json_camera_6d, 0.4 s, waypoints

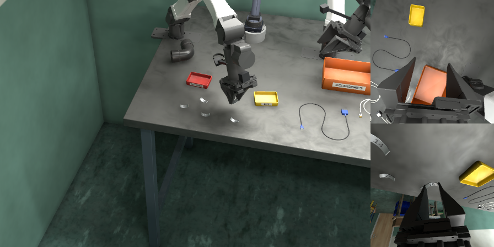R 163 -81 1740, 20 89 41, 83 -38 40, 28. L 464 -264 1758, -49 69 53, 5 -59 81, 75. Camera 1164, 0 -73 -68
{"right": {"position": [0.163, -0.081, 1.740], "rotation": [-0.514, -0.261, 0.817, 0.833, -0.378, 0.403], "gripper": 0.028}, "left": {"position": [0.464, -0.264, 1.758], "rotation": [-0.869, -0.422, -0.257, 0.045, -0.586, 0.809], "gripper": 0.075}}

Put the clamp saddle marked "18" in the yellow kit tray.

{"right": {"position": [0.265, -0.134, 1.747], "rotation": [-0.297, -0.277, 0.914, 0.942, -0.239, 0.234], "gripper": 0.018}, "left": {"position": [0.464, -0.264, 1.758], "rotation": [-0.869, -0.422, -0.257, 0.046, -0.586, 0.809], "gripper": 0.075}}
